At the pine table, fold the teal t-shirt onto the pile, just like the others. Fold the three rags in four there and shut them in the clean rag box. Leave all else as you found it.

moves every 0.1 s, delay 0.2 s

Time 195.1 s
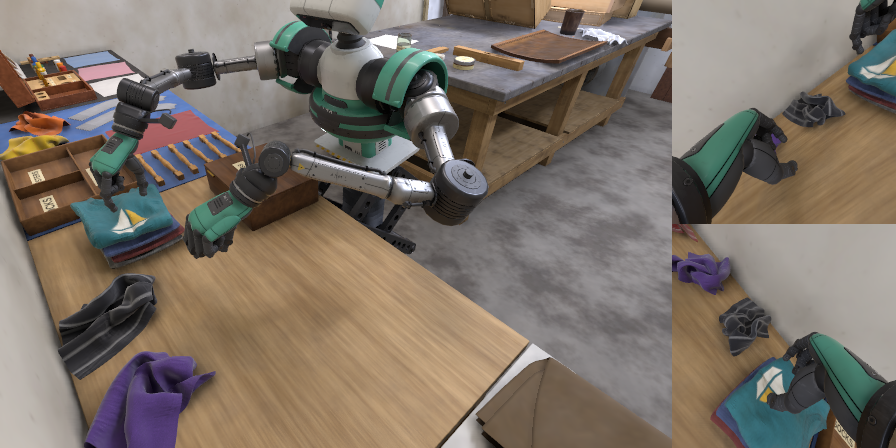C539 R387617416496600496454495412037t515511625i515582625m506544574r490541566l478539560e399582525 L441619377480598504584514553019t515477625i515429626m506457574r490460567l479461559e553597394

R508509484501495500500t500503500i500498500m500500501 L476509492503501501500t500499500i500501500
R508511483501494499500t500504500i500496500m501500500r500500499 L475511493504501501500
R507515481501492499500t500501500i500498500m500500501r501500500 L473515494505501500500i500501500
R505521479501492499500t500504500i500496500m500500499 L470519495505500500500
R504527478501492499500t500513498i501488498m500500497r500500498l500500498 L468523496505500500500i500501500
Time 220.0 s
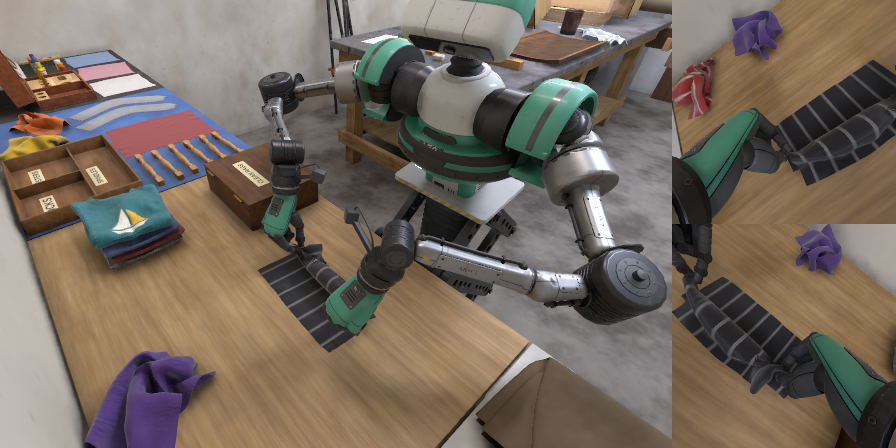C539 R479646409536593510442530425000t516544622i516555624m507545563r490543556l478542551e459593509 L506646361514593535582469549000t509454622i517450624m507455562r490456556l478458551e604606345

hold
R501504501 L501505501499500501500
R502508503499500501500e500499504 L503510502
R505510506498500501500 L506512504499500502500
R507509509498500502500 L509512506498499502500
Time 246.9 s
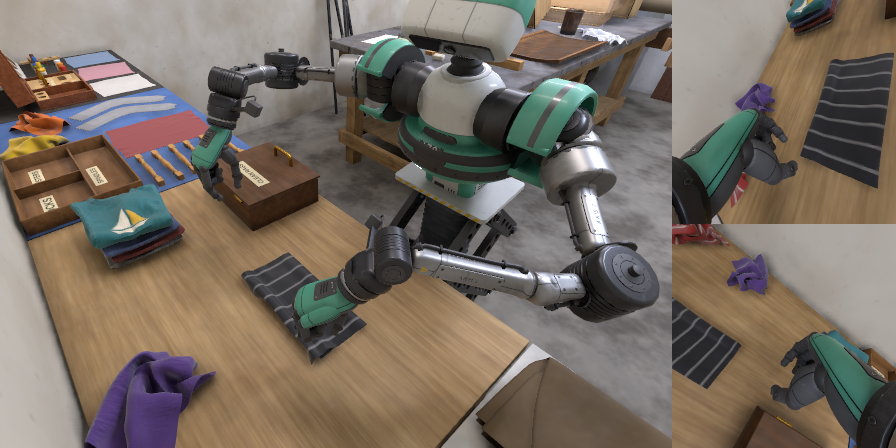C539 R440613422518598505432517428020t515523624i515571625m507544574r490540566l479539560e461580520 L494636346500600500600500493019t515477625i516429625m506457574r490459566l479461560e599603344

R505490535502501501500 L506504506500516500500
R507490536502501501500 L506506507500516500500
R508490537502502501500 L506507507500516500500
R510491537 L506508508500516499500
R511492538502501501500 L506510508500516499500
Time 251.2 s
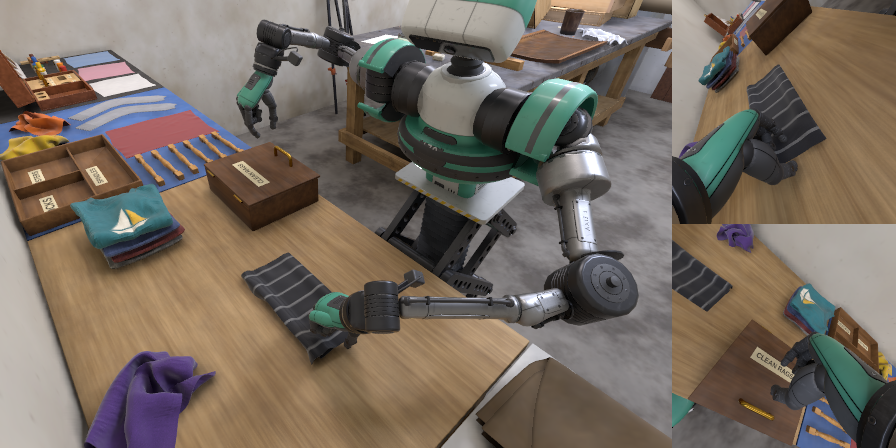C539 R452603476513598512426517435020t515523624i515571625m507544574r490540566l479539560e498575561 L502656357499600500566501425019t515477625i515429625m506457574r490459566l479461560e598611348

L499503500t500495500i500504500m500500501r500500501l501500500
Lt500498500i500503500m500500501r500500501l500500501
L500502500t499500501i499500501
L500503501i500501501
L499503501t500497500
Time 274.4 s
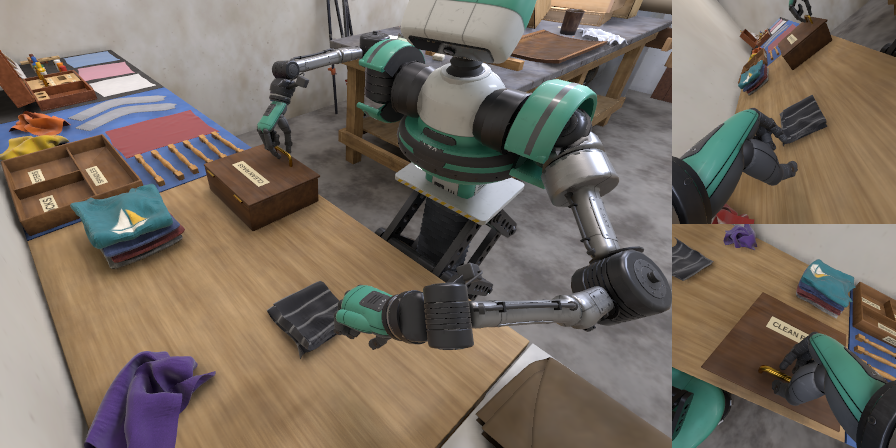C539 R459628492527596489426513434006t516532624i516562624m506544573r490540565l478539559e528580569 L511631341490599510572514432020t515478625i515429626m506456574r490460566l479461559e606606345

Rt502520492i503482493l500500497
Rt503527488i504477489m500500497r500500497l501500497
Rt503527488i504479490m500500497r500500497l501501498 L500500500
Rt505535481i506471483m500500497l501501498
Rt505536479i506470481m500500497r500500497l500500498
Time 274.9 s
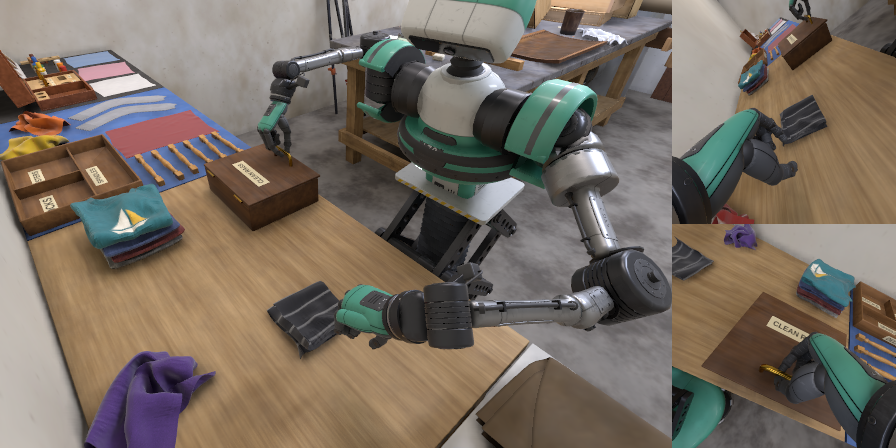C539 R460628492527596489426514434000t516537622i517555623m506544571r490540563l479539556e529580569 L511631341490599510572514432020t515478625i515429626m506456574r490460566l479461559e606606345

Rt506534479i506472482m500500497r500500497l500500498
Rt501493503i498511504m500500506r500500506l500499505
Ri498508505l500499506
Ri499506504
Rt501503500i500501500
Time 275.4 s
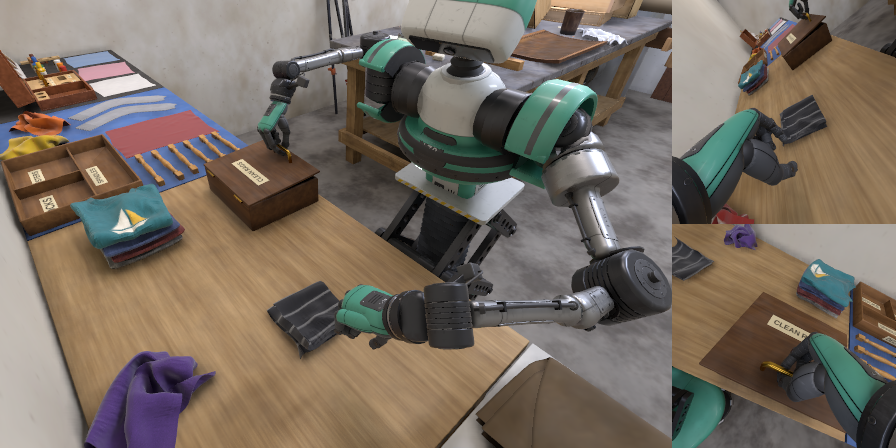C539 R460628492527596489426513434000t513542622i517551622m507543569r491540561l479540555e529580569 L512631341490599510572514432020t515478625i515429626m506456574r490460566l479461559e606606345

Rt503521493i503485493m500500498r499500498l500500499
R500498500t504531487i505476488m500500497r500500497l501500497
R499495499t503527489i503481491m500500497r500500497
R497490498t502521491i503485493m500500497r500500497l501500497
R496487498i502487494m500500497r500500497
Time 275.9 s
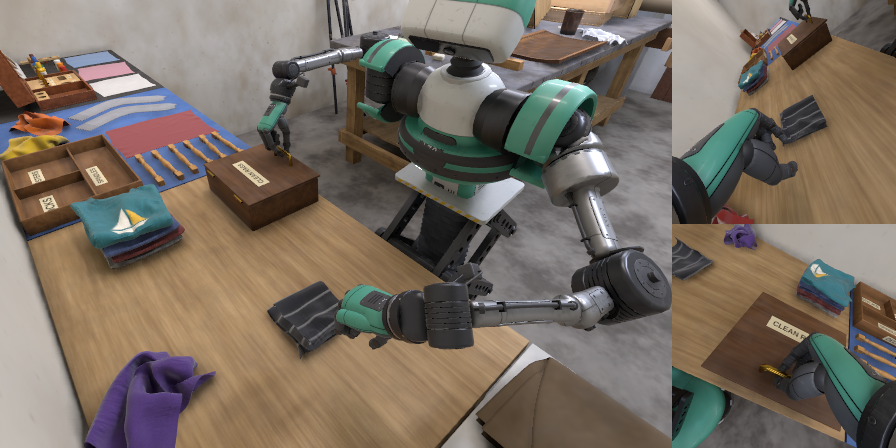C539 R459628492527596489426514434000t515541623i517552623m507544572r490540564l479539558e529580569 L511631341490599510572514432020t515478625i515429626m506456574r490460566l479461559e606606345

R496485497500500499500t501498501i498507502m500500504r500500503l500500503
R495484497t501506498i500499500m500500503r500500503l500500503
R494484496t502513495i501492497m500500499r499501499l500501499
R495485496i502489496r500500497l500500497
R494485496t502513495i502492496m500500497r500500497l501500497
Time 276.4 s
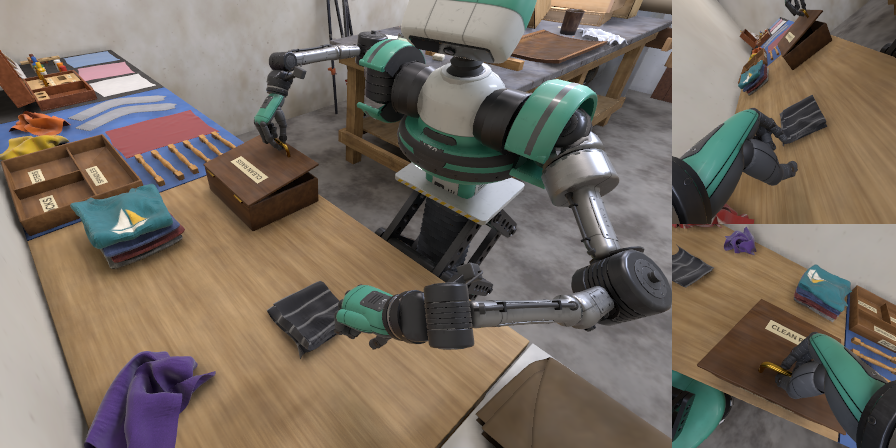C539 R458622491527596489426514434000t515541624i517554624m507544573r490540564l479539558e526579569 L511631341490599510572514432020t515478625i515429626m506456574r490460566l479461559e606606345

R494485495t501511496i501493497m500500497r500500497l500501498
R494485495t501509497i500495498m500500497l500501498e488502499
R493486495m500500497r500501497l500501498
R492486495t500497501i499506502m499500507r500500506l500499506
R493487494t501502499i500501500m499500507r500500506l500499505
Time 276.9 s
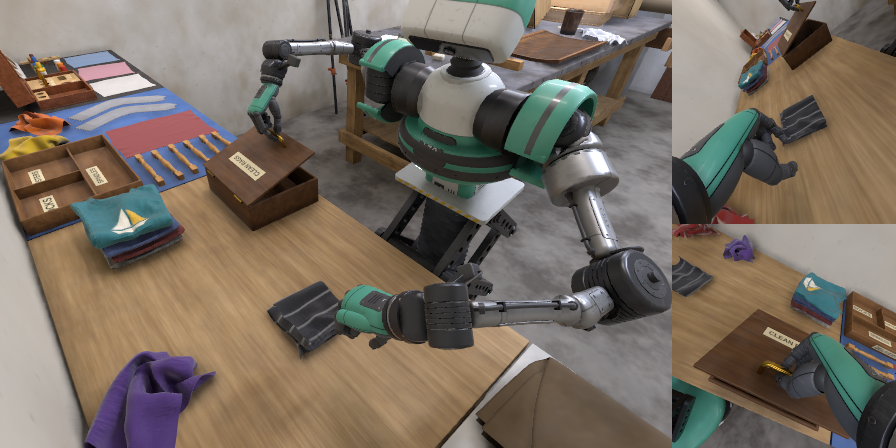C539 R455614488528596489426514434000t515543623i517553623m507544567r490540560l479540554e520579568 L511631341490599510572514432020t515478625i515429626m506456574r490460566l479461559e606606345

R493487494t501507498i501496499m500500502r500500502l500500502
R492487494501500500500t501497501i500501501m500500502r500500502l500500502
R491487493t500495501
R491488493t500494501
R492490493
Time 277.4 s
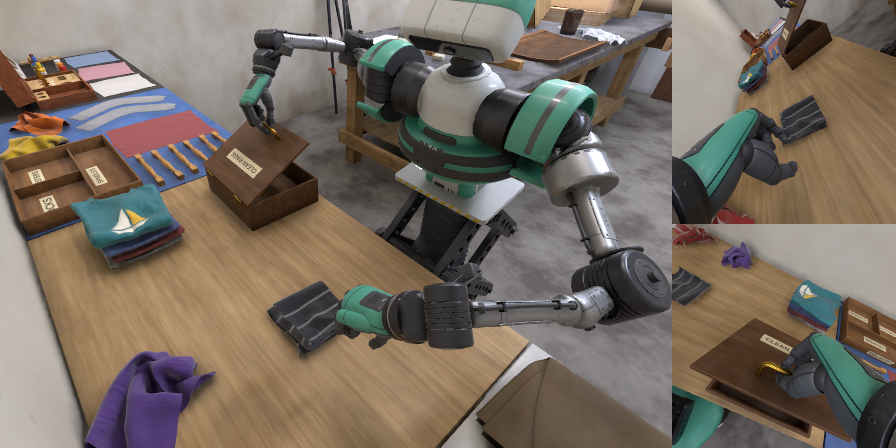C539 R451607485528596490426514434000t515541624i517555625m506544572r490540564l478539558e513578567 L511631341490599510572514432020t515478625i515429626m506456574r490460566l479461559e606606345

R494492495
R496495497t501503499
R498497499
Rt501504499
Rt501504499
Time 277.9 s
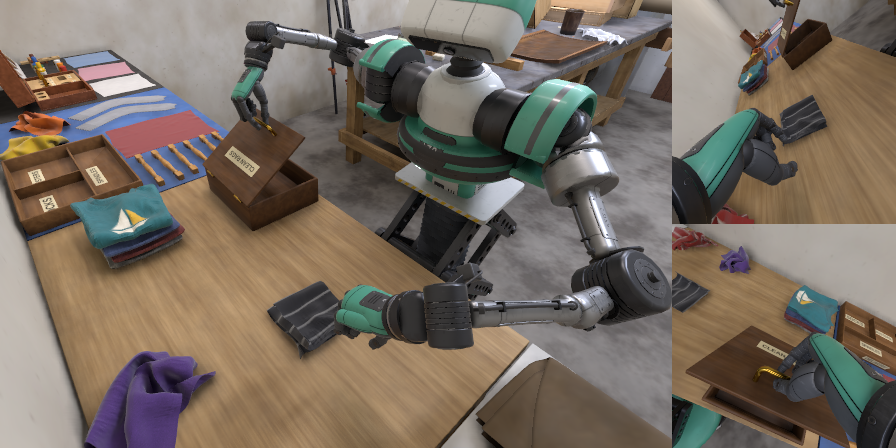C539 R448602482528596490426514434002t515533625i516556625m506544574r490540566l478539560e506577565 L511631341490599510572514432020t515478625i515429626m506456574r490460566l479461559e606606345

Rt501505499
R499498498
R497495497501500499500t501505499
R493491495502500498500
R489488492503500497500
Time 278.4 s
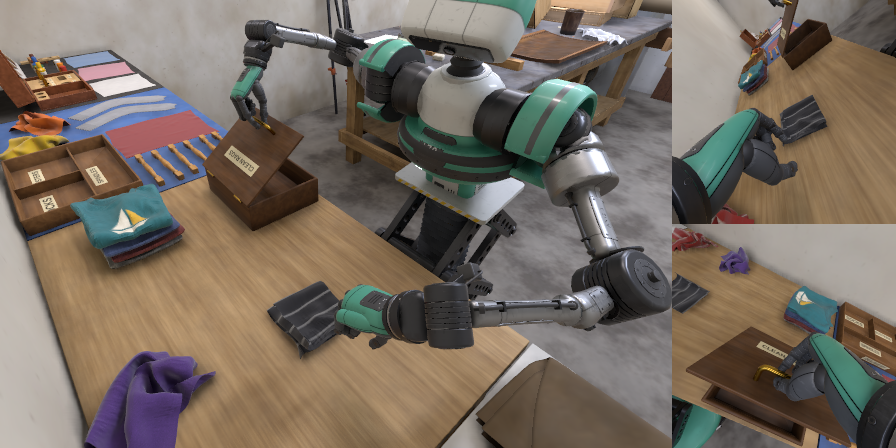C539 R448601481528596490426514434000t515536625i516556625m506544574r490540566l478539560e506577565 L511631341490599510572514432020t515478625i515429626m506456574r490460566l479461559e606606345

R487487490503500496500t500504499
R487487489504500496500
R486488489504500496500
R486489489504500496500t500502500i500498500
R485490489504500496500
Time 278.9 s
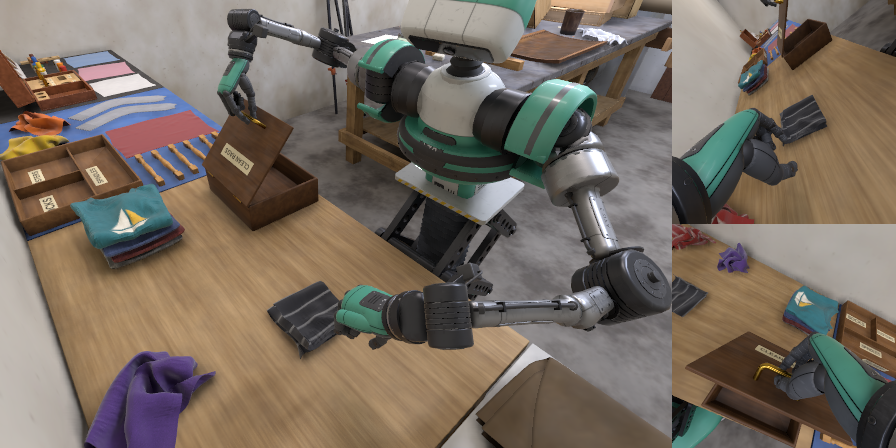C539 R443596477533594495427522435000t515538624i516558626m506544574r490540566l478539560e494575559 L511631341490599510572514432020t515478625i515429626m506456574r490460566l479461559e606606345

R485490488504500496500
R485491487504500496500i500497499
R484492487504500496500i500496499
R484493487504500496500t500501499
R484494487503500496500i501495499
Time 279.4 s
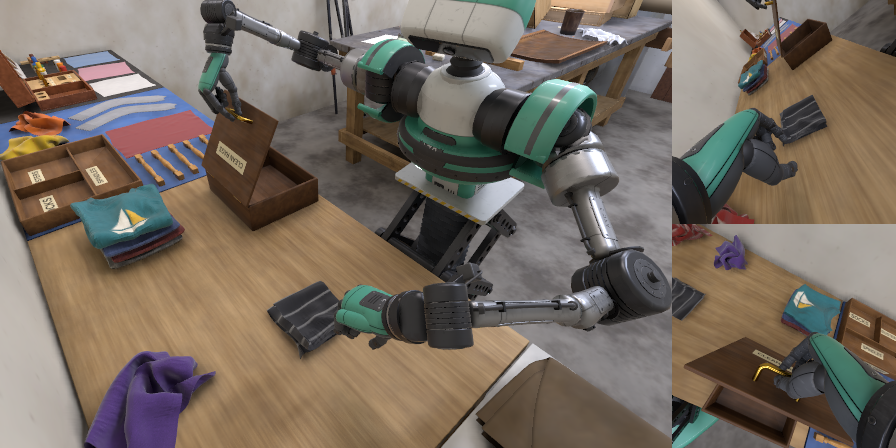C539 R435591470541591502430533437000t515538625i516559626m506544574r490540566l478539560e479575548 L511631341490599510572514432020t515478625i515429626m506456574r490460566l479461559e606606345

R485495487503500496500i501494498
R484496487504500496500
R484496487504500496500
R484497487504500496500t500502499i501494498e484495473
R484498487504500496500e486494473
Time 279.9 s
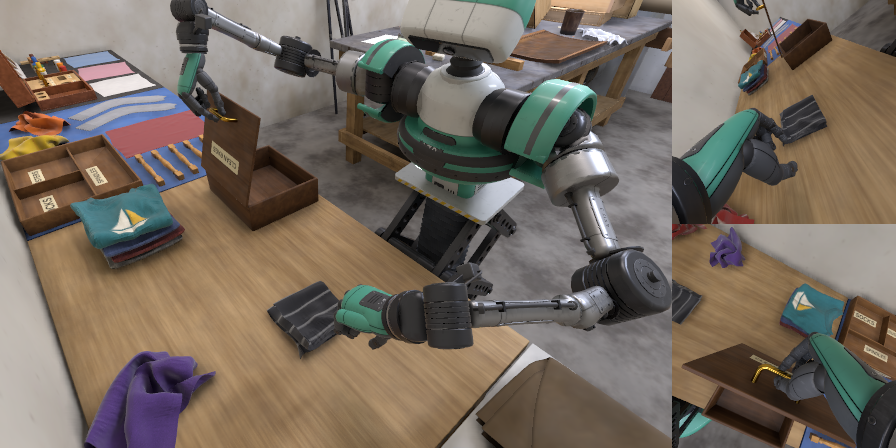C539 R427589463549587508433543440000t515537624i516558626m506544574r490540566l478539560e468576534 L511631341490599510572514432020t515478625i515429626m506456574r490460566l479461559e606606345

R484499486504500496500t500503499e488494473
R484501486504500496500t500504499i501494498e489495472
R483501486503500496500t500505499
R485501488503500496500
R489502491503500497500t501506499
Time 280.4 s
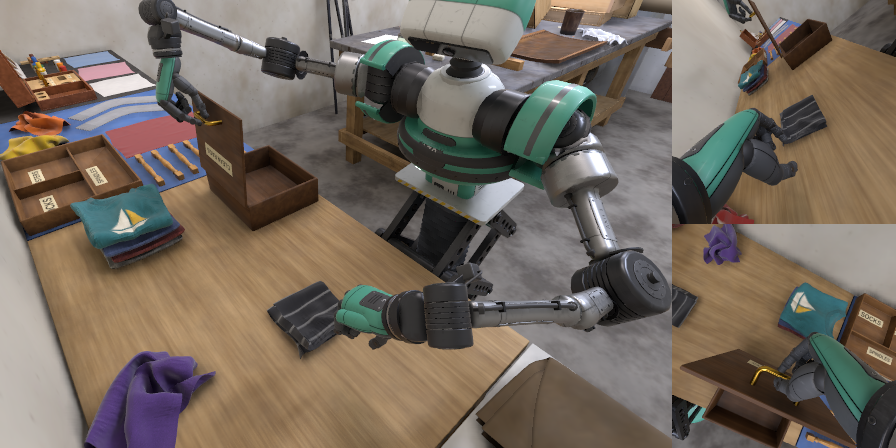C539 R418588456555582515437553444000t514535625i516557625m506544574r490540566l478539560e461573519 L511631341490599510572514432020t515478625i515429626m506456574r490460566l479461559e606607345

R494502495
R498501498
R500500500t501506498
Rt501507498
hold
R500501500i500496499
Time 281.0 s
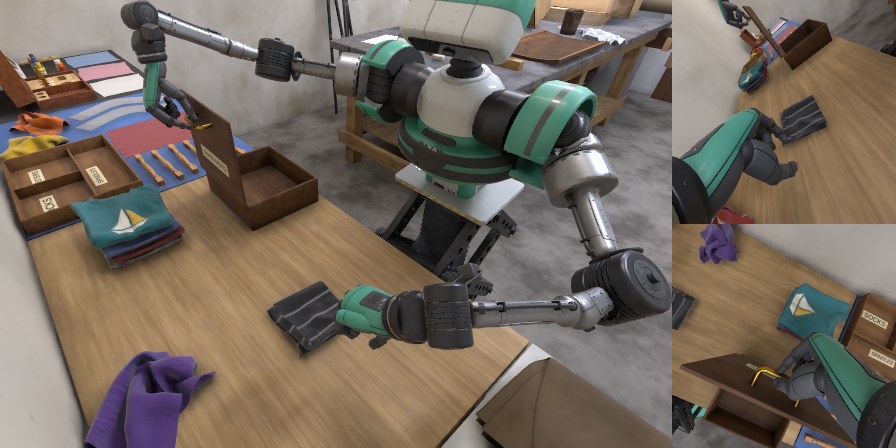C539 R415589452558579517439557445000t515536625i516556625m506544574r490540566l478539560e458571509 L511631341490599510572514432020t515478625i515429626m506456574r490460566l479461559e606607345

R500502499t501507498
R499504498
R498505497500500501500
R502500501500500500500t501508498
R503498502
hold
Rt502508498
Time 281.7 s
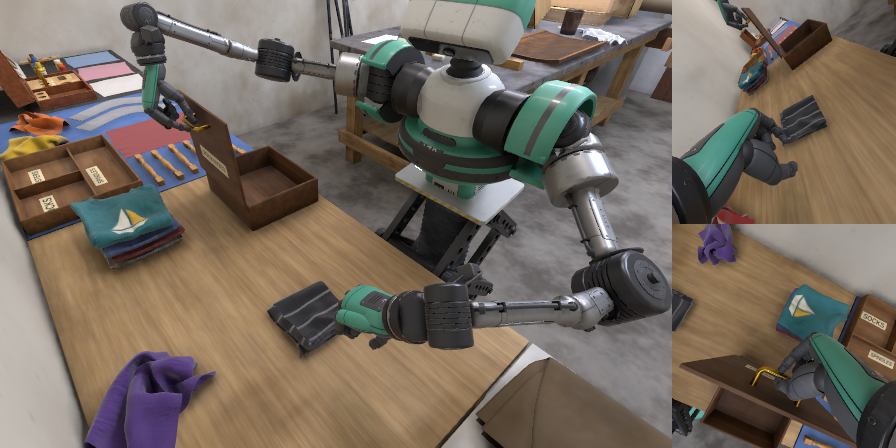C539 R414589452558580517438557445000t515536625i516557626m506544574r490540566l478539560e458571509 L511631341490599510572514432020t515478625i515429626m506456574r490460566l479461559e606607345

hold
Ri501494498
Rt502507498i501495498
R501500500
Rt502504498i500498498
Rt502503498
Ri500498498
R500500500t501502498
Rt500499499i499500499
R500500500
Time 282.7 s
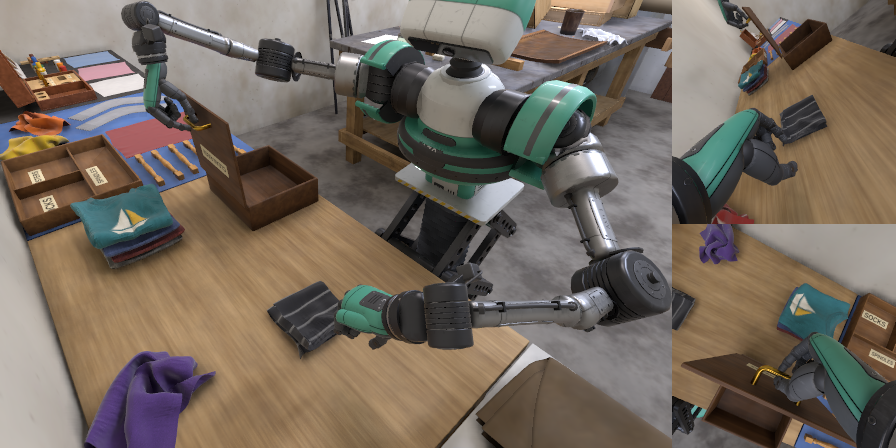C539 R415589452558579517438557445000t516537624i516559624m506544574r490540566l478539560e458572510 L511631341490599510572514432020t515478625i515429626m506456574r490460566l479461559e606607345

R499501499t500498500i499500500
R497502497500500501500t500501500
R496502497t500507499i501495499m500500497r500500498l501500498
R496502497t501513496i502489496r500500497
R496502496499500500500m500500497l501500497
R496503496t500508498i501493498m500500497r500500497
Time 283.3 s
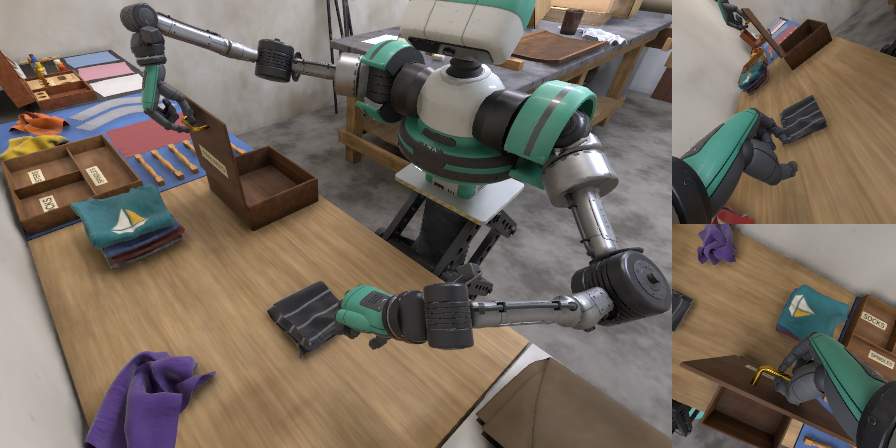C539 R414590451558580517438556445001t516535623i516559624m506544574r490540566l478539560e458572509 L511631341490599510572514432020t515478625i515429626m506456574r490460566l479461559e606607345

R497502497499500501500t500504499i501496499m500500497r500500497l501500497
R497502497t500503499i500497499m500500497r500500497
R502500501500500500500t500501500i500499500m500500497r500500497l500500498
R503499502m500500497r499501498l500501498
Rt500502500
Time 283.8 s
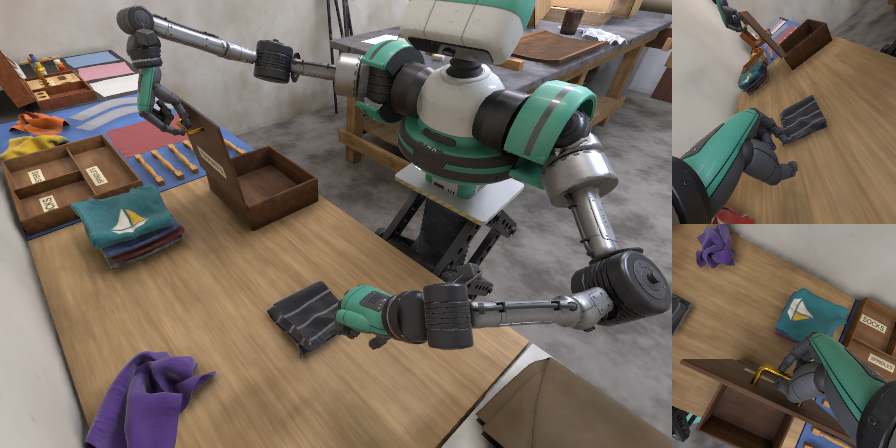C539 R411591449557581516438555445000t516537623i516558624m506544569r491540561l480539555e458572506 L511631341490599510572514432020t515478625i515429626m506456574r490460566l479461559e606607345

Ri500497499r499502500l500501500
Rt500503499
Rr500501500
R500500500t500501500i500499500m500500501
R499501499500500501500m500500502r500500501l500500501
R497501498t500500501i500500501m500500503r500499502l500499502
R496501497m500500503r500499503
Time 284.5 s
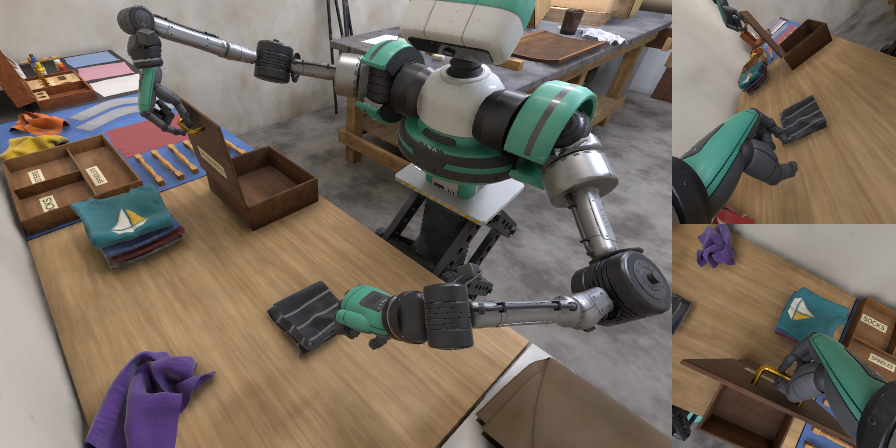C539 R412591450557580516438555445000t515536624i516559625m506544566r490542559l479541554e458572507 L511631341490599510572514432020t515478625i515429626m506456574r490460566l479461559e606607345

R495501497t500501500i500499500m500500503l501499502
R496501496t500502499i500498499r500500502
R496501497499499501500m500500502l501500502
R496501497r500500502l500500501
R496501497l500500501
